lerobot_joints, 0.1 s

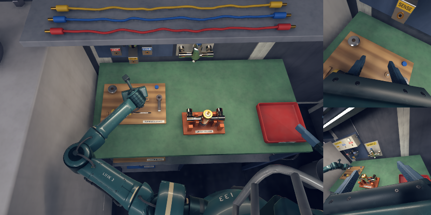R joints 36 57 9 144 -103 76 33, 392 -202 386, 79 54 -29, 53 -84 -12, 110. L joints 80 74 -90 101 -131 62 67, 539 464 103, 55 29 -78, 46 -89 -1, 64. Torso joints 420. Base. Camera 88 240 994, 40 7 -91, 19 -98 1
{"right_j1.pos": 36.1, "right_j2.pos": 56.6, "right_j3.pos": 9.4, "right_j4.pos": 143.8, "right_j5.pos": -102.7, "right_j6.pos": 76.1, "right_j7.pos": 32.8, "right_grip.pos": 100, "left_j1.pos": 79.6, "left_j2.pos": 73.9, "left_j3.pos": -90.1, "left_j4.pos": 100.9, "left_j5.pos": -130.5, "left_j6.pos": 61.6, "left_j7.pos": 66.7, "left_grip.pos": 58, "t1.pos": 419.8, "forward.pos": 0.0, "left.pos": 0.0, "turn_left.pos": 0.0}

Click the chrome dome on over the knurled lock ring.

{"right_j1.pos": 36.0, "right_j2.pos": 56.6, "right_j3.pos": 9.4, "right_j4.pos": 143.8, "right_j5.pos": -102.7, "right_j6.pos": 76.1, "right_j7.pos": 32.8, "right_grip.pos": 100, "left_j1.pos": 79.4, "left_j2.pos": 70.3, "left_j3.pos": -93.9, "left_j4.pos": 94.5, "left_j5.pos": -140.1, "left_j6.pos": 66.9, "left_j7.pos": 84.6, "left_grip.pos": 58, "t1.pos": 419.8, "forward.pos": 0.0, "left.pos": 0.0, "turn_left.pos": 0.0}
